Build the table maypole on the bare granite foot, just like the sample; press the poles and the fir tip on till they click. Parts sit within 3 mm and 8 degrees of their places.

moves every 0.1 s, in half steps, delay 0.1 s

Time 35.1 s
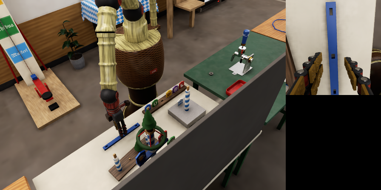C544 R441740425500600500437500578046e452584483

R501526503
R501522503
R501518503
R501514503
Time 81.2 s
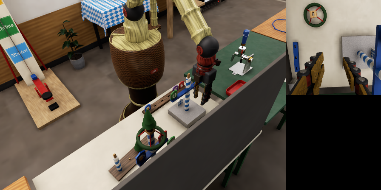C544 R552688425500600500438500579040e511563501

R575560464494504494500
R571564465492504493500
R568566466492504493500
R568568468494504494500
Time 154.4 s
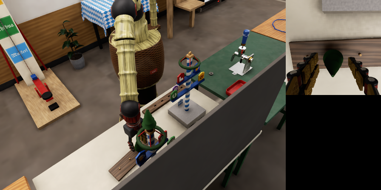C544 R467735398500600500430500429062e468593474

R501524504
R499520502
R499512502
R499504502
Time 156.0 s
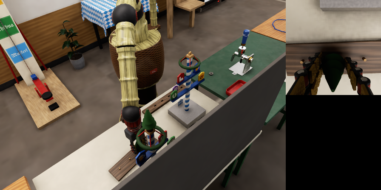C544 R467741399500600500430500428045e468597473

R499496502
hold
hold
hold
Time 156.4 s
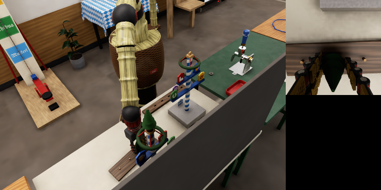C544 R467741398500600500430500428044e468597473

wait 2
R501488503
R501478503
R503464503
R506450506
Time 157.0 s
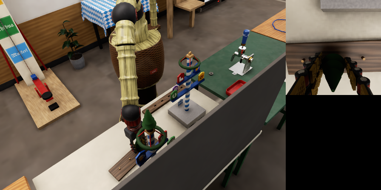C544 R467738399500600500430500428044e468594474

R516430509
R527416513
R537406516
R542402520
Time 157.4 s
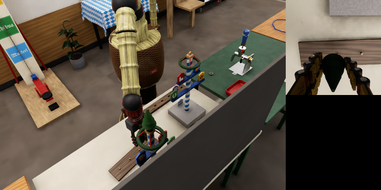C544 R472721401500600499430499428044e471581480

R543400523
R542402525503502499500
R544404527503504499500
R546404528
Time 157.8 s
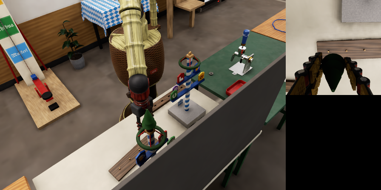C544 R482700406500600499429500429044e476567489

R549404529502504501500
R551406532
R550408534500504500500
R551408536501504498500
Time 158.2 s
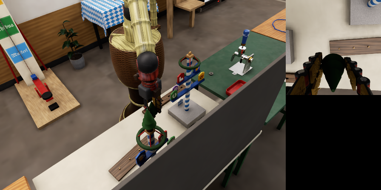C544 R492681412500600499428499431044e480555500

R553410539503504499500
R554412539503504499500
R556414542
R557414544502504501500
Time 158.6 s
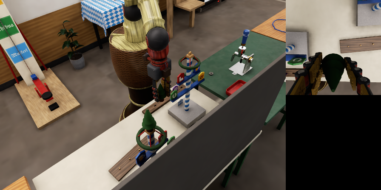C544 R504662420501600499426500433044e483545512

R558418549502504501500
R559422549501504498500
R561424552501504498500
R559426556503504499500
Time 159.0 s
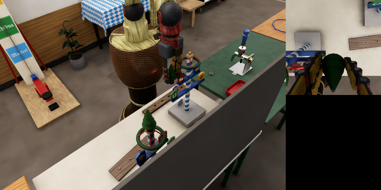C544 R517646430501600499424500435044e486537524

R563432559503504499500
R564436561
R561444563502502501500
R558452561
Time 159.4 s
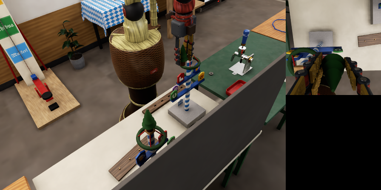C544 R530632443500600499423500437044e488532535

R549466554503502499500
R539476542501502498500
R524488529
R513492519
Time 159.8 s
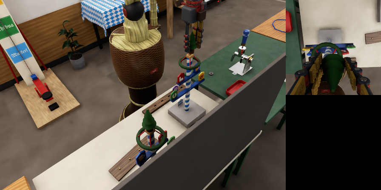C544 R540628453501600499422500438044e489530540

hold
R499496504
hold
hold
hold
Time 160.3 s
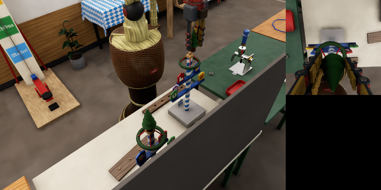C544 R540627454501600500422501438044e489530541

hold
R494498500
hold
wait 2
R496498511
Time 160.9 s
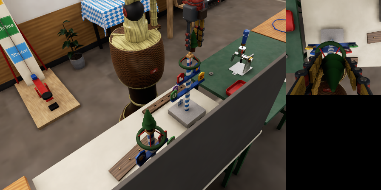C544 R540628454501600500422501438044e488530541

R493500521
R490508530
R489514532502500501500
R493516521
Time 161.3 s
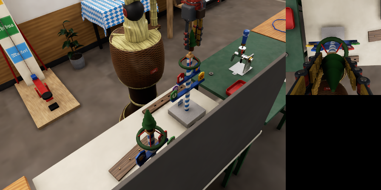C544 R539630459501600500422501438044e487529545

R497514508
R498512499
R496510499
R496510501
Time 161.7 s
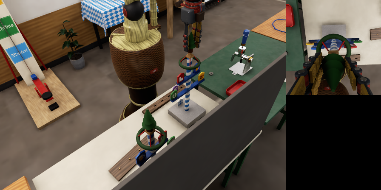C544 R539633460500600501422501438044e487530544

R497508503
R497504503
hold
hold
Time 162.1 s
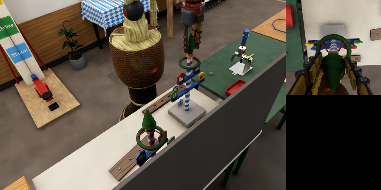C544 R539634460501600500422501438044e487530544

R497510501
R497516503
R497522503
R497520503
